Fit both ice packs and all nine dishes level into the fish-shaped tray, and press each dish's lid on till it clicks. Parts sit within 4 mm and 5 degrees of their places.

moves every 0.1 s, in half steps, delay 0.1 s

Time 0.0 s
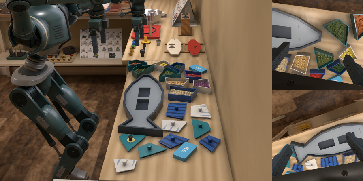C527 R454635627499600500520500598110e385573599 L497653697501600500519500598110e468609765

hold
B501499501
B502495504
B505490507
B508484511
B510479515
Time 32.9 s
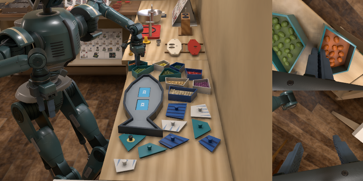C527 R409669548500600500570500429061e336626533 L493705736500600500463500593003e434624775

hold
hold
L500480500
L500456497501498499500
L500436486501492499500e490498498
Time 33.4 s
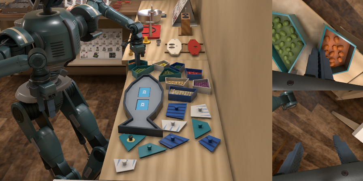C527 R409669548500600500570500429061e336626533 L493701736500600500462500593002e432623775

L501430469500482500500e500504500
L503446434499464501500e537510501
L503470401500446500500e578510498
L505490383500436500500e611512492
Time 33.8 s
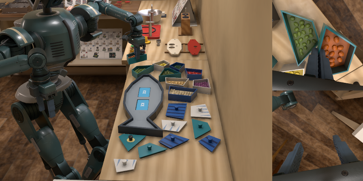C527 R409669548500600500570500429061e336626533 L493689723500600500440500580002e440625775

L503498378500432500500
L503500378499430501500
L503502378499430501500
L502502377499430499500
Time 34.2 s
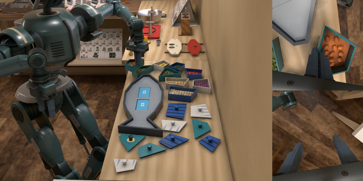C527 R409668548500600500570500429061e337626533 L494689697500600500409499541002e469626767

L502502377499430499500
L505500377499430501500
L505500377499430501500
L503502376499430499500e594498378
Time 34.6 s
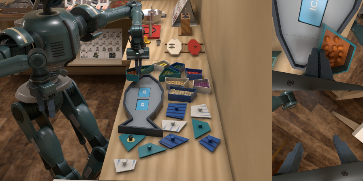C527 R409669548500600500570500429061e336626533 L495689671500600500400500490002e496628745

L502502377499430499500e576498373
L505500377499430501500e560496374
L505500377499430501500e545504373
L505500377499430499500e532506374
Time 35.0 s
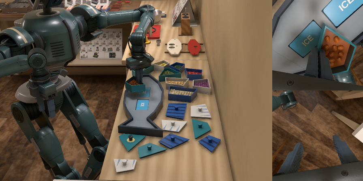C527 R409669548500600500570500429061e337626533 L496690644500600500418500443002e509627717

L503500378499430499500e519506375
L505502380500430500500e509504381
L505502383499434501500
L504504400497444500500
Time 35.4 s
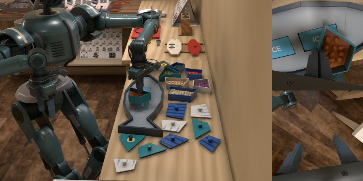C527 R409669547500600500570500429061e337626533 L496690619500600501456501410002e512629691

L504508422499456499500
L504516452499470499500
L504522475499484499500
L503516492
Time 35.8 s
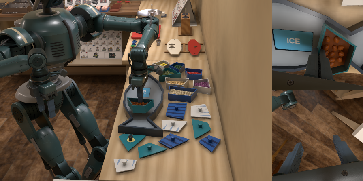C527 R409669547500600500570500429061e337626533 L497693607501600500478500402002e510631680

L503506497
hold
hold
hold
L499502501499500501500
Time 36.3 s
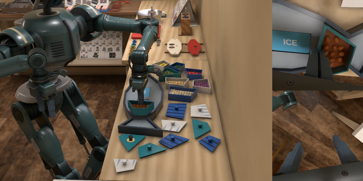C527 R409669548500600500570500429061e336626533 L497694607501600500479500402002e510631680

L499504501
L499508501
L501510501
L500510500
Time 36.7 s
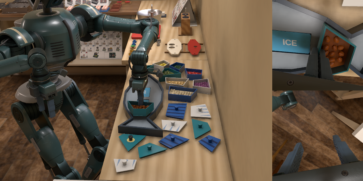C527 R409669548500600500570500429061e336626533 L497696607500600499479500402002e510632680

L500510497
L500510494
L499508493
L497506494
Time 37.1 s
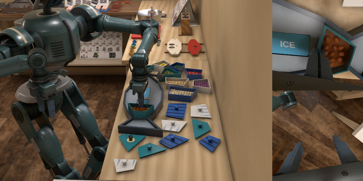C527 R409669548500600500570500429061e336626533 L497698606500600500479500402002e510633679

L500506497
L500506500
L500504500
L500504500
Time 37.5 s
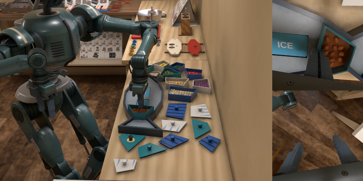C527 R409668548500600500570500429061e336626533 L497699605501600499479500402002e509634679

L500506500
L500508500
L500500500
hold
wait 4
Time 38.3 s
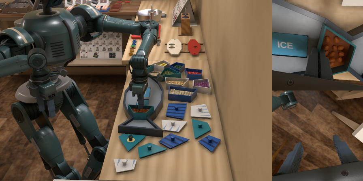C527 R409669548500600500570500429061e336626533 L497699605501600499479500402002e509634679

L500500500500500500510
hold
hold
hold
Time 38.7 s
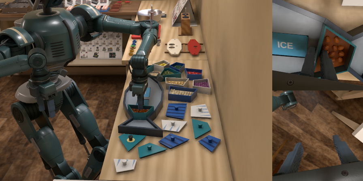C527 R409669548500600500570500429061e336626533 L497699605501600499479500402012e509634679

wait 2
L500478500
L503458503500498500500
L518454516500486500500
L537464534501474501500
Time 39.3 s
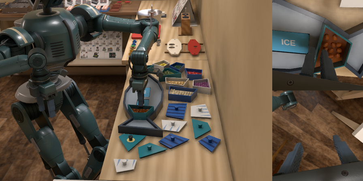C527 R409669547500600500570500429061e336626533 L498692607501600499483500402012e510631681

L562482557501458501500
L580500576500444500500
L590510586500438500500
L592510589500436500500
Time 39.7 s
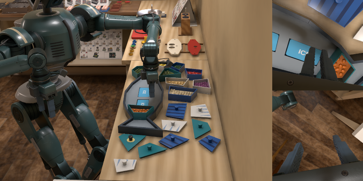C527 R409669548500600500570500429061e336626533 L514691622501600499520499402012e512630697

L592510589500434500500
L592510586500434500500
L594510588501436501500e491498558
L592510589503436500500e490496551
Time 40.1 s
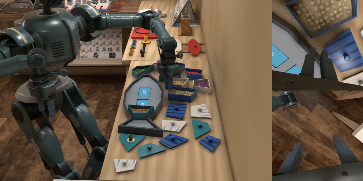C527 R409668548500600500570500429061e336626533 L534693641500600499564500423012e511630712

L592510589501436499500e492496541
L592510586501436499500
L588508582500438500500
L579508574500444500500
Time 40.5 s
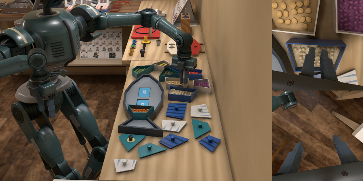C527 R409669548500600500570500429061e336626533 L553695659500600500592500461012e509630719

L559506557501458499500
L539504538501472499500
L519502518
L507500504500496500500
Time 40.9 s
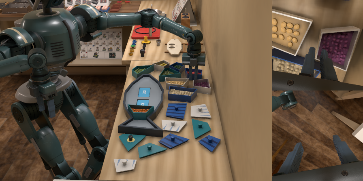C527 R409669548500600500570500429061e336626533 L563696669500600500599500483012e509631720

hold
hold
L497518500
L497536500
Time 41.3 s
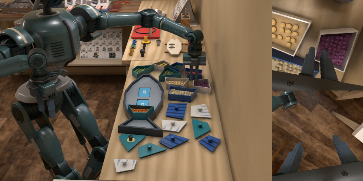C527 R409669548500600500570500429061e336626533 L563697668500600500599500484012e509632719

L499542499
L500536500
L500520500500500497500
hold
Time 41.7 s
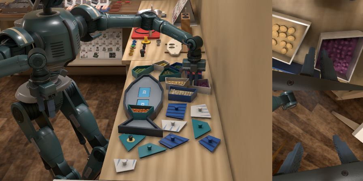C527 R409669548500600500570500429061e336626533 L562704668500600500599500484012e509634719

L500500500
L500500500500500500488
hold
hold
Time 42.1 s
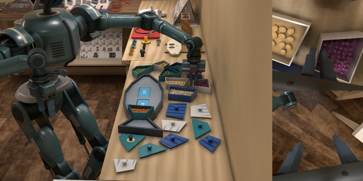C527 R409669548500600500570500429061e336626533 L562704668501600500599499484003e509634719

hold
hold
hold
L500480500
L499456499500504500500
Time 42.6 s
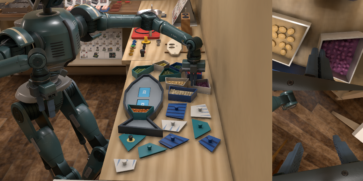C527 R409669548500600500570500429061e336626533 L562703669501600500599500484002e509634719

L487430493500518500500
L473418487500536500500
L461436479500556500500
L451464475500572500500
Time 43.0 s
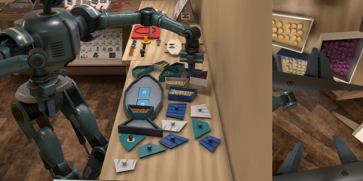C527 R409669548500600500570500429061e336626533 L557688666501600500591499459002e508629722

L444486473500578500500
L443496472500578500500e498494507
L443502472499578501500e497494508
L443502472499580501500e498496504
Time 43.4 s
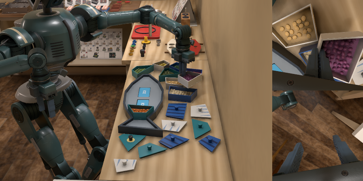C527 R409669548500600500570500429061e336626533 L545687660501600500553500415002e507628724

L444502473500580500500
L444502473500580500500
L443504472500580500500
L443502472499580501500
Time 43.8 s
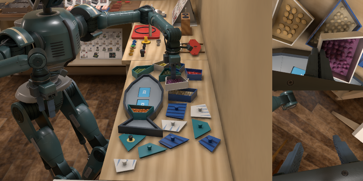C527 R409669548500600500570500429061e336626533 L533688654501600500496500400002e507628724

L443502472499580501500
L444502473500578500500
L443502472500578500500e506494483
L443502472499580501500
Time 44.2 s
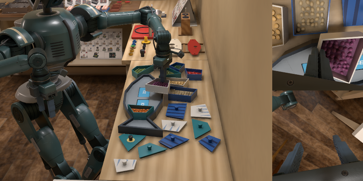C527 R409669548500600500570500429061e336626533 L521688648500600500441501419002e508628721

L446500472499580501500
L444502473499580501500
L443504472500578500500
L444504473500576500500
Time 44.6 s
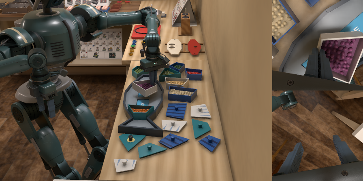C527 R409669548500600500570500429061e336626533 L509689642500600500406500467002e510629716

L453508476499568501500
L461512482499556501500
L471516486499538501500
L482518490499524501500
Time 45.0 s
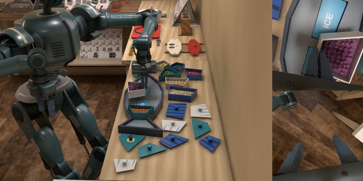C527 R409669548500600500570500429061e336626533 L500692637500600500400500508002e511630711

L490512495
L497504500500504500500
hold
hold
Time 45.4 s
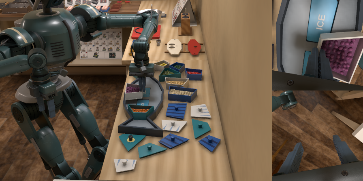C527 R409669548500600500570500429061e336626533 L499694637500600500401500514002e511631710

hold
L501502499
L501506499501500501500
L500510500
L500510500e500500497
L500510500e500498497
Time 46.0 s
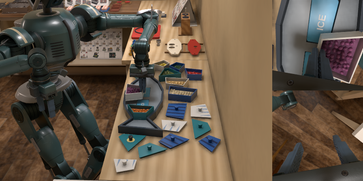C527 R409669548500600500570500429061e336626533 L499695637500600500401500514002e511632710

L500508500
L499510501
L496510501
L497508500
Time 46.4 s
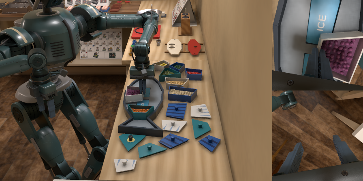C527 R409669548500600500570500429061e336626533 L499698637500600500401500514002e511632710

L500504500
L500504500
L500504500
L500506500
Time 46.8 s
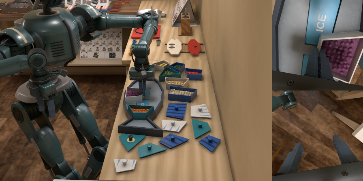C527 R409668548500600500570500429061e336626533 L499699637500600500401500514002e511633710

hold
L500500500
hold
hold
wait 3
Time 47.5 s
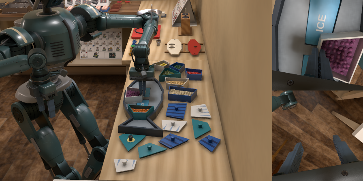C527 R409669548500600500570500429061e336626533 L499699637500600500401500514002e511633710

L500500500500500500510
hold
hold
hold
hold
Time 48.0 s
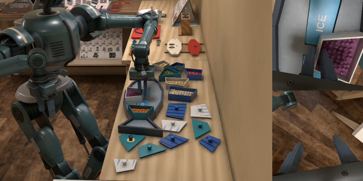C527 R409669548500600500570500429061e336626533 L499699637500600500401500514012e511633710

hold
L500480500
L501460504500496500500
L508454520500486500500
L517462542500474500500
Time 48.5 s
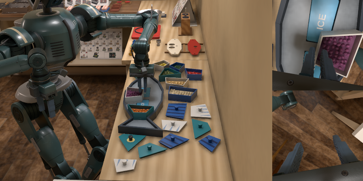C527 R409669547500600500570500429061e336626533 L499692638500600500400500510012e511630712

L532480572500454500500
L543500597501438501500
L548510612501430501500
L549512613500428500500
